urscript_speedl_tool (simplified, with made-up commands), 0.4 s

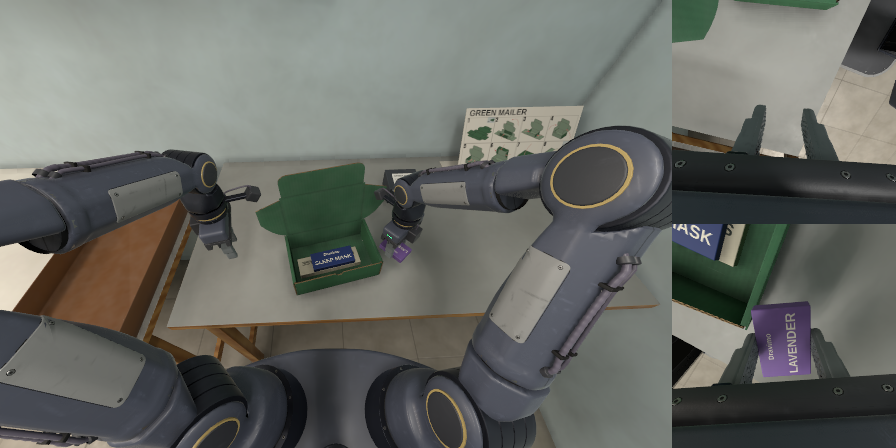R 168 605 389, 0 100 -1, 71 0 70, 51. L -245 503 326, 0 100 0, 26 0 -97, 36. Base. Head 0 52. Camera 721, 0 79 61, 100 0 0

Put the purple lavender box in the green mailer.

right: speedl(in_tool([0.128, -0.104, -0.020, -0.02, -0.01, -1.09]), a=5)
right: rq_move(146)
left: speedl(in_tool([0.000, 0.000, 0.000, 0.00, 0.00, 0.00]), a=5)
left: rq_move(172)
set_base([0.000, 0.000, 0.000])
set_head([0.00, 0.00])
